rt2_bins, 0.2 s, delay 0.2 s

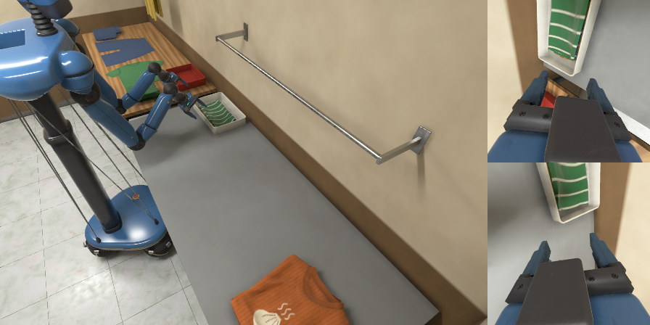R 589 -100 206, 62 0 -78, 78 0 62, 79. L 589 181 206, 62 1 -79, -79 0 -62, 78. Base. Camera 142 -1434 1133, 35 63 -70, 87 -49 -1

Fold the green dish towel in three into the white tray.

0 120 123 131 128 128 128 0 120 129 131 128 128 128 1 128 128 128
